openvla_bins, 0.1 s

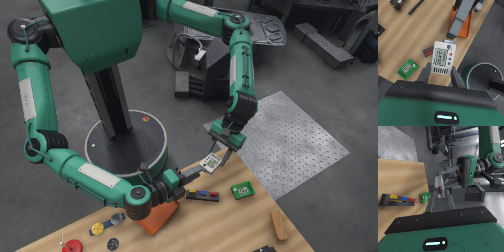R 24 148 775, 78 -30 55, 18 -74 -65, 18. L 91 110 827, -34 82 46, -77 -52 36, 49. Camera 854, 4 -61 -79

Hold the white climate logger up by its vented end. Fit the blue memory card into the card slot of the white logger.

115 128 123 128 128 128 42 126 129 128 128 128 128 91
